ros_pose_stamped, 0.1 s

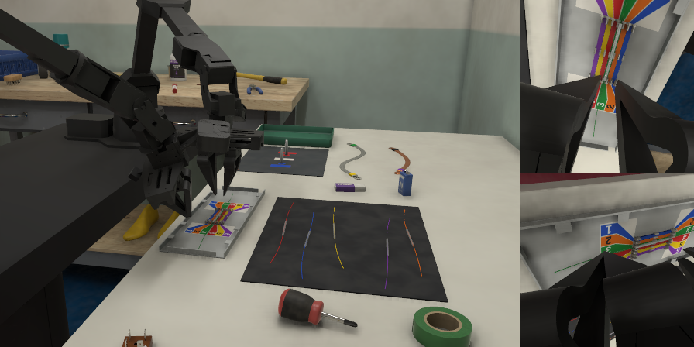R 347 -16 46, 24 39 -89, -23 91 34, 0. L 373 89 51, 1 1 -100, -100 3 -1, 14. Camera 595 -742 347, -17 94 -30, 98 18 1
right_pose: {position: {x: 0.3470, y: -0.0159, z: 0.0459}, orientation: {x: -0.094, y: 0.967, z: 0.188, w: 0.142}}
right_gripper: {position: 0.0000}
left_pose: {position: {x: 0.3731, y: 0.0893, z: 0.0514}, orientation: {x: -0.696, y: 0.718, z: 0.001, w: 0.006}}
left_gripper: {position: 0.0142}

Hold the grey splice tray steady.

right_pose: {position: {x: 0.3470, y: -0.0157, z: 0.0447}, orientation: {x: -0.094, y: 0.967, z: 0.188, w: 0.142}}
left_pose: {position: {x: 0.3729, y: 0.0893, z: 0.0509}, orientation: {x: -0.696, y: 0.718, z: 0.001, w: 0.006}}
